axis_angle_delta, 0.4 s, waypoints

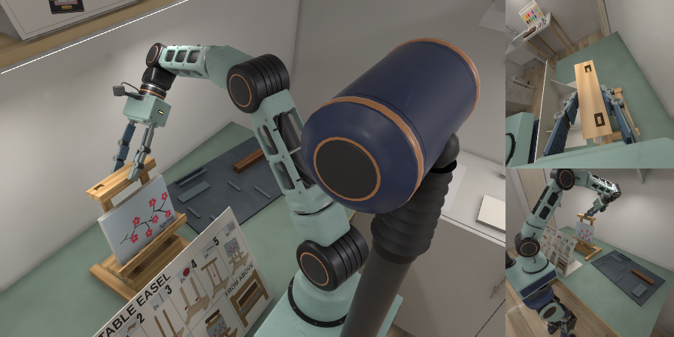R 548 62 342, -16 72 -67, 98 1 -22, 49. Base. Camera -108 512 1003, 41 -63 -66, -82 -57 4

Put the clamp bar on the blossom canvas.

position: -0.2 0.0 -0.9; gripper: 4.0
base: 0.0 0.0 0.0
